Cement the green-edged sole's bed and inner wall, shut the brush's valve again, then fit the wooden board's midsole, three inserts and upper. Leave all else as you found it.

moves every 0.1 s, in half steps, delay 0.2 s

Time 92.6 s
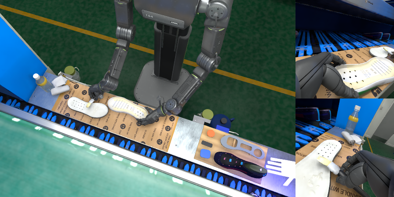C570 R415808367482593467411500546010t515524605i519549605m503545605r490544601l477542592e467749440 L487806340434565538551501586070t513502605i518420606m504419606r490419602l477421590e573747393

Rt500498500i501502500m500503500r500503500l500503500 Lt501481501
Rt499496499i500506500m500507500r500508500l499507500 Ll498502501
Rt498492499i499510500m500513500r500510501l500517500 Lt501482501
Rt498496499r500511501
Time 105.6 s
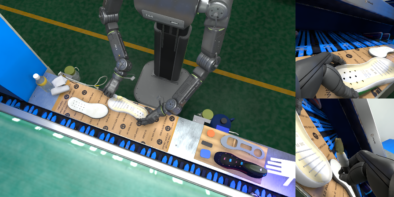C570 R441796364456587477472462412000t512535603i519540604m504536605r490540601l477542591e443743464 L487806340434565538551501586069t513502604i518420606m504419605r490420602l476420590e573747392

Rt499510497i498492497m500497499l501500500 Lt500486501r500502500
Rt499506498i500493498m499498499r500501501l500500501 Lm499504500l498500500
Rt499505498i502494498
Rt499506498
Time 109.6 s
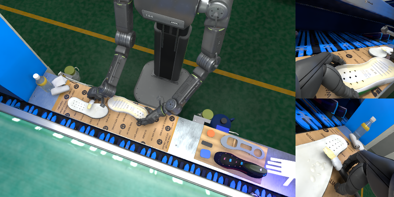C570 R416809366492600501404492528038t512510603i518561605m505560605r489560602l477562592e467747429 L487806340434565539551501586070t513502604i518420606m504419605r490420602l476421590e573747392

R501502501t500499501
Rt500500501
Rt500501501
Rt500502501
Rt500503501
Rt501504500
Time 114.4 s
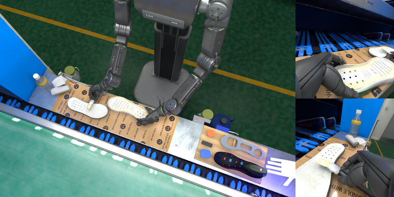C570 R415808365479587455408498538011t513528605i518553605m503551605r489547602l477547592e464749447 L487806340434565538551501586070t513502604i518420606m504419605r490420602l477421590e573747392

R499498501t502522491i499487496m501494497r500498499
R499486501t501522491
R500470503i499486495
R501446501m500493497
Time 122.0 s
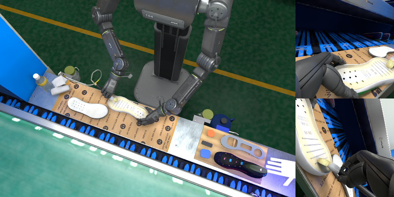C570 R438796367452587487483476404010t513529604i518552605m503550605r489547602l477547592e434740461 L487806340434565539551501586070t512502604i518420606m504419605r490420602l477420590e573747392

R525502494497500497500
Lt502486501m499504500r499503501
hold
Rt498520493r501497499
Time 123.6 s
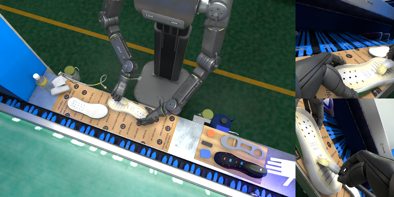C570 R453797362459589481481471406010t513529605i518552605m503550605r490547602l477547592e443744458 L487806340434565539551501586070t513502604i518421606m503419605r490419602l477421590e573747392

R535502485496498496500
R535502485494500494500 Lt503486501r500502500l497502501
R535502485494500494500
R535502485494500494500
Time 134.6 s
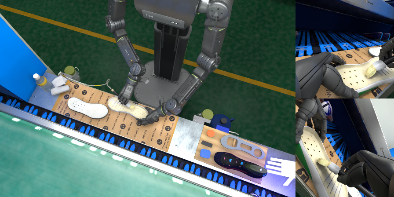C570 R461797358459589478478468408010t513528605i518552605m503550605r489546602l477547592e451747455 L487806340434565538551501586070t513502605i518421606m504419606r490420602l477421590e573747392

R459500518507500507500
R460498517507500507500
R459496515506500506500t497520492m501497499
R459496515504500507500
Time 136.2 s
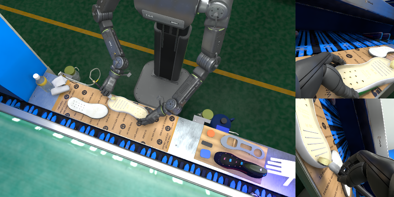C570 R435796371447584487484476404010t513528605i518552605m504550605r490546602l477547592e434739465 L487806340434565538551501586070t513502605i518421606m504419606r490420602l476421590e573747393

R476498484501504501500
R479498482
R482500479
R483500477500502500500
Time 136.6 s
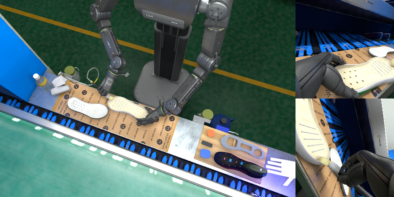C570 R431795370446584488484476404010t513528605i518552605m504550605r490546602l477547592e432738464 L487806340434565538551501586070t514502605i518421606m504419606r490420602l476421590e573747392

R487498476
R492498475500504500500
R506500480500502500500
R525502494500500500500r501494497
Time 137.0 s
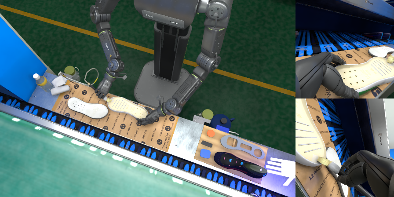C570 R428795366446584489483476404010t513528605i518552605m504550605r490546602l477547592e432739461 L487806340434565538551501586070t514502605i518420606m504419606r490420602l477421590e573747393

R540504500499498499500
R544504496496498496500
R535504490
R523504492497498497500
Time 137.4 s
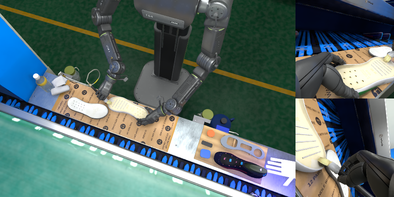C570 R431796364447584489482476405010t513528605i518552605m504550605r490545601l477547592e434740459 L487806340434565538551501586070t514502605i518421606m504419606r490420602l477421590e573747393

R510502501
R497500514501498501500
R497500523
R508498523501500501500
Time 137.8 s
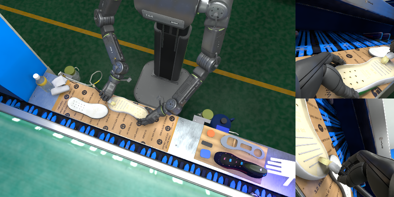C570 R435796363448585487482474405010t513528605i518552605m504550605r490545601l477547592e437742458 L487806340434565538551501586070t514502605i518421606m504419606r490420602l477421590e573747393

R523500517499500499500
R534502509497500497500e511504503
R540502500496500496500
R542502494496500496500
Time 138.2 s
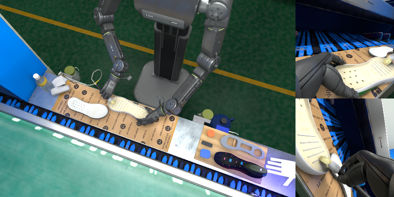C570 R436796366448585487482475405010t514528605i518553605m504549605r490545601l477547592e437741461 L487806340434565538551501586070t514502605i518421606m504419606r490420602l477421590e573747393

R542502492497500494500
R541502490496500493500t495520492i499486495r500497498
R540502489494498494500
R538502487494498494500
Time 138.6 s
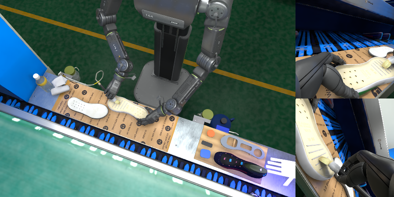C570 R443797365451586485481473406010t514528605i518553605m504549605r490545601l477547592e440743460 L487806340434565538551501586070t514502605i518421606m504419606r490420602l477421590e573747392

R540504486496498496500
R540502486497500494500
R534500489496500496500
R521496496
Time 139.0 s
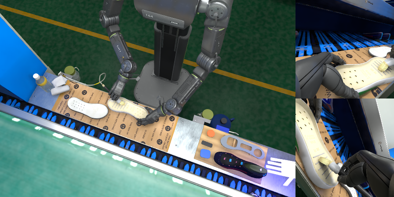C570 R449797363454587483480471406010t513529605i517552605m504550605r490546601l477547592e444744459 L487806340434565538551501586070t514502605i518421606m504419606r490420602l477421590e573747392

R506486500
R492472500501500501500
R469462500504500504500
R445460498507500507500e456484498
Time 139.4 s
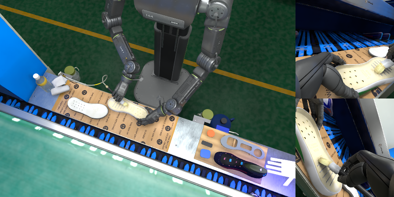C570 R454797362456588481480469407010t513528605i517552605m504550605r490546601l477547592e447745458 L487806340434565538551501586070t513502605i518421606m504419606r490420602l477421590e573747392

R434466498507500510500e449482497
R436472498506500509500
R453480498504500507500 Lm499504500l497501500
hold
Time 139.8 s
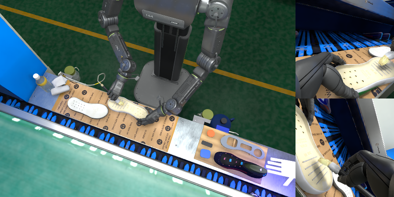C570 R446791361453587484480472406010t513528605i517552605m504550605r490546601l477547592e441743458 L487806340434565538551501586070t513502605i518421606m504419606r490420602l476421590e573747392

hold
hold
hold
hold
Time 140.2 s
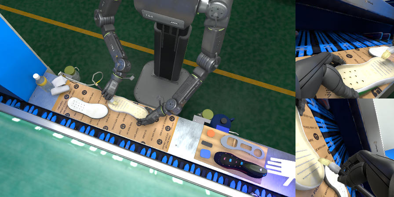C570 R440788361450586485481473406010t513528605i517552605m504550605r490546601l477547592e437742458 L487806340434565538551501586070t513502605i518421606m503419606r490420602l477421590e573747392

R491508520504496501500
R480514537508492506500
R474520548510490507500
R476520547510490507500
R483522534
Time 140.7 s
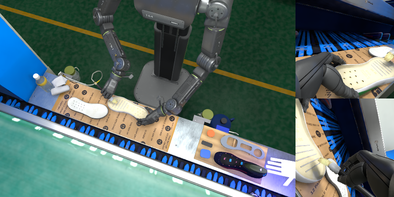C570 R438790365449585486484475405010t513528605i517552605m504550605r490546601l477547592e436741460 L487806340434565538551501586070t513502605i518421606m503419606r490420602l476421590e573747392

R491524520
R497522511501498501500
R497518511
R489510508503500503500
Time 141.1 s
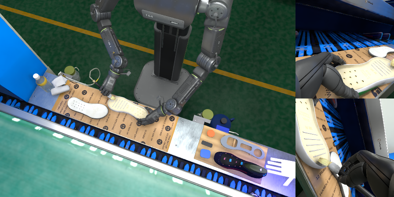C570 R435794370448584488488478403010t513529605i517552605m504550605r490546601l477547592e432738464 L487806340434565538551501586070t513502605i518421606m503419606r490420602l476421590e573747392

R480504506503502503500
R473500499
R473498493501504501500
R475498486
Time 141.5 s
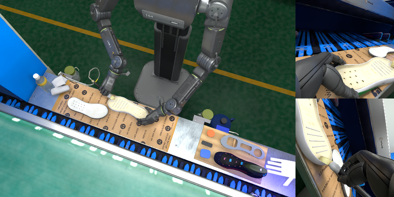C570 R433796371447584489487479403010t513529605i517553605m504550605r490546601l477547592e432738465 L487806340434565538551501586070t513502605i518421606m503419606r490420602l476421590e573747392

R479500482501504501500
R483500477
R486498477499504501500
R494498491499502501500
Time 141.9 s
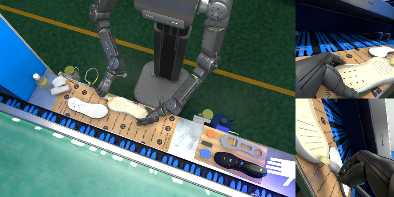C570 R429796368447584490486479403010t513529605i518552605m504550605r490547602l477547592e431738463 L487806340434565538551501586070t514502605i518421606m503419606r490420602l476421590e573747393

R504498507499500501500i500487495r501494497
R511500520500496500500
R518500524
R521500524501496501500
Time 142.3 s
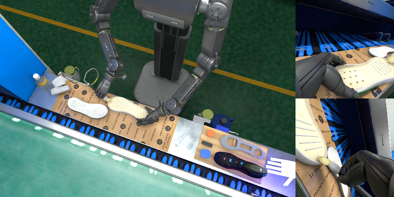C570 R428795367446584490485479403010t513529605i518552605m504550605r490546601l477547592e432739461 L487806340434565538551501586070t514502605i518421606m503419606r490420602l476421590e573747393

R524500521501496501500e500496511
R527500518500496500500
R527500513500496500500
R523498503499496499500
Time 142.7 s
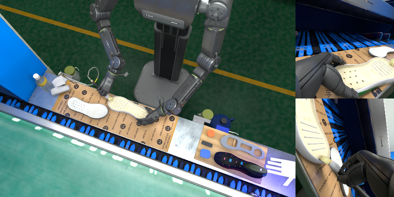C570 R432795371447584489487479403010t514529605i518553605m504550605r490545601l477547592e432738464 L487806340434565538551501586070t513502605i518421606m503419606r490420602l476421590e573747392

R516492493
R510482484 Lt499484501i500509501l497502501
R509470477499500499500
R516466462497502497500
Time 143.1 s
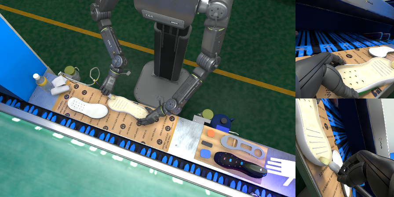C570 R435795371447584488488478403010t514529605i518553605m504550605r490545601l477547592e433738465 L487806340434565538551501586070t513502605i518421606m503419606r490420602l476421590e573747392

R521470451496504493500
R523476449496504493500 Li500510501
R519482456496504496500 Lt500483501m500505500
hold
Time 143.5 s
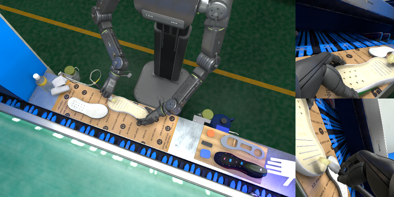C570 R438790364449585487486477404010t514529605i518553605m504550605r490546601l477547592e434740461 L487806340434565538551501586070t513502605i518421606m503419606r490420602l476421590e573747392

R506494489
hold
hold
hold
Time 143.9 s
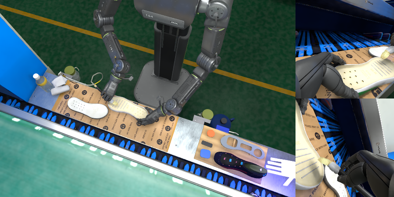C570 R439789360450586487484476404010t514529605i518553605m504550605r490546601l477547592e436742457 L487806340434565538551501586070t513502605i518421606m503419606r490420602l476421590e573747392

R499480501497504497500
R496464501494510494500t494520491r500496498
R487470504486526489500e508504506
R477488508476542482500
R470504510469552477500
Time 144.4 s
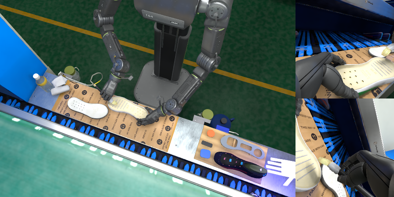C570 R439785360452586487480474405010t513528605i518552605m504550605r490546601l477547592e436742457 L487806340434565538551501586070t513502605i518421606m503419606r490420602l476421590e573747392

R467512510466558474500
R466514508466560474500
R466516511466560474500
R466516511465560473500t497521492i499489496m500498499
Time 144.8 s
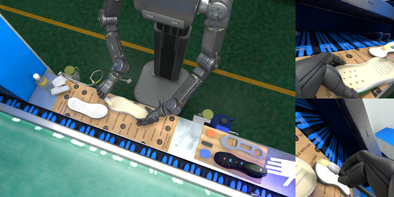C570 R434786361460590485450464421010t512528605i518551605m504550605r490546601l477547592e442744459 L487806340434565538551501586070t513502605i518421606m503419606r490420602l476421590e573747392

R467516513465560473500e548514492
R467516510465560473500e545512486
R467516510466560474500e544512482
R466516511466560474500e544510479
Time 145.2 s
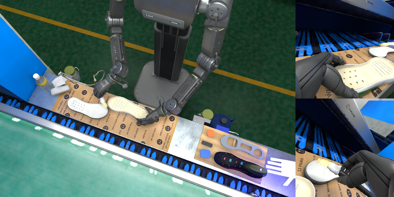C570 R429789362468592479421462452010t512528605i518552605m504550605r490546601l477547592e451747458 L487806340434565538551501586070t513502605i518421606m503419606r490420602l476421590e573747392

R467516513466560474500e542510477
R467516513466560474500
R469516511468560473500
R469516511466560472500
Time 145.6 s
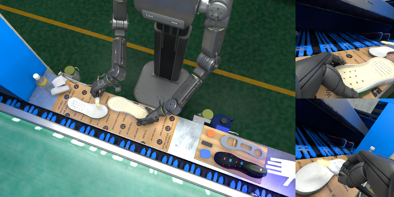C570 R423792364474592470405469489010t512528605i518551605m504550605r490547601l477547592e458749455 L487806340434565538551501586070t513502605i518421606m503419606r490420602l476421590e573747392

R469520511468558473500
R472536511469554477500
R477552508475546480500t498521492r501494497
R484558507483530486500
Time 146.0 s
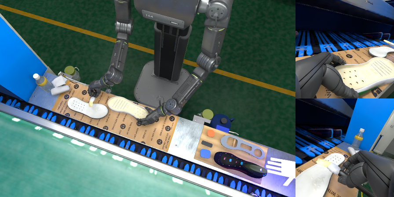C570 R418795365477589461405486527010t512528605i518551605m504550605r490547601l477547592e465750450 L487806340434565538551501586070t513502605i518421606m503419606r490420602l476421590e573747392

R493554504 Lt501483501r499503500l497502501
R499544504
R500536503500502500500t499516494i499491497r501496498
R500522503t499506499i500497499m500499500r500499499
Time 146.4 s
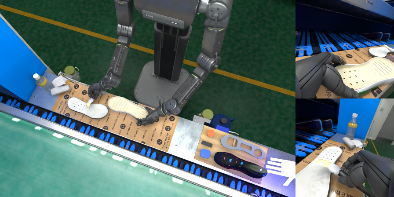C570 R415804366476587457410497543010t512528605i518551605m504550605r490547601l477547592e467750446 L487806340434565538551501586070t513502605i518421606m503419606r489420602l477421590e573747392

Rt500499500i500501500m500501500r500501500l500501500
R501502501t500499500i500501500m500502500l500502500
Rt500499500i500502500m500502500r500502500l500503500
Rt500498499i500503500m500503500r500503500l500503500
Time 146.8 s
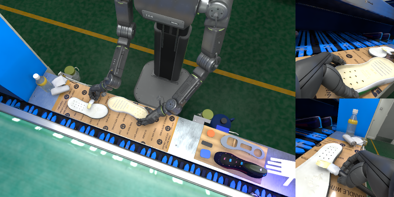C570 R415808366476587457410497544013t512526605i518552605m504550605r490548601l477548592e467750444 L487806340434565538551501586070t513502605i518421606m503419606r489420602l477421590e573747392

Rt500494499i500506500m500506500r500507500l500507500
Rt500492499i500509500m500508500r500513501l500510500
Ri500506500r500514501
Rt501497500i500502500m500504500r500512501l500507500
Rr499508501
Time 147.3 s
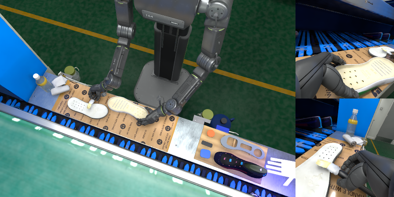C570 R415808366476587457410497544025t512520604i518559605m504557605r490555601l477555592e467750444 L487806340434565538551501586070t513502605i518421606m503419606r489420602l477421590e573747392

R500494500
R500486500r499502501e493500504
R500466500r500499500
R499446501r500495500
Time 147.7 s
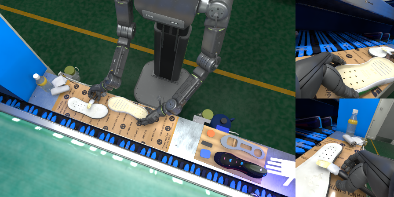C570 R415808366476587457410497544031t513517604i518561605m504561605r490566602l477562592e467750444 L487806340434565538551501586070t513502605i518421606m503419606r489420602l477421590e573747392

R501436501
R501438501r500496500
R501456501 Lt500484501m501504500r501503501l496502501
hold
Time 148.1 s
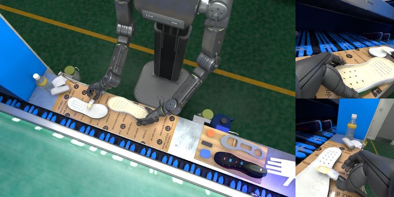C570 R415801366476587457410497544031t513517604i518561605m504561605r489563602l477562592e467750446 L487806340434565538551501586070t513502605i518421606m503419606r489420602l477421590e573747392

hold
hold
Lt500483501i499510501r500502500
hold
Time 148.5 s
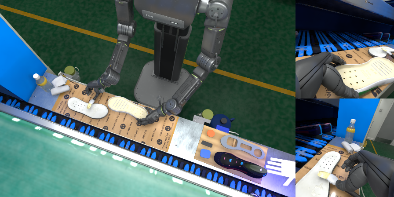C570 R415795366476587457410497544031t513517604i518561605m504561605r489561602l477562592e468750447 L487806340434565538551501586070t513502605i518421606m504419606r490420602l477422591e573747392

Ri500501501m500499500
Rt500494501i499508502m500493497r500496498l500499500
Rt500484501i497518501m500481482r501484489l502488496
Rt500476500i496523499m501477465r502475472l505475484
Rt500478498i496519497m502485466r502478461l505474469
Rm501496478r501491469l502484467
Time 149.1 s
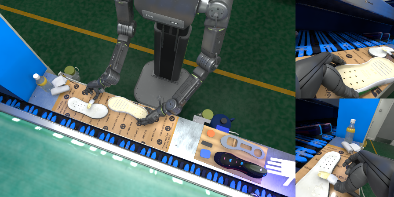C570 R415795366476587457410497544040t513507606i516575607m503546593r490549595l479554590e468750447 L487806340434565538551501586070t513502605i518421606m504419606r490420602l476422591e573747392

Rm500500491r501499483l501496476
Rm500500496
Rr500500497
R494498506501494501500t500505501i500495501l500500498 Lm499505500
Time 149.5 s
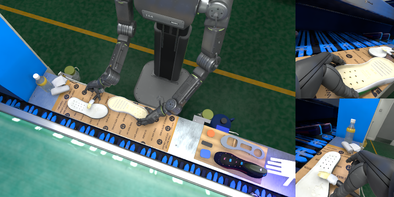C570 R415795366476587457410497544060t512490603i513589604m505537564r492534558l482533553e468750447 L487806340434565538551501586070t513502605i518421606m504419606r490420602l476422591e573747392

R484498513506482506500t500511501i500489501
R467500524513466513500t500513501i500489501
R449502537520448520500t500513500i500488500e429488571
R438502545527434524500t500512500i500487500e406478587
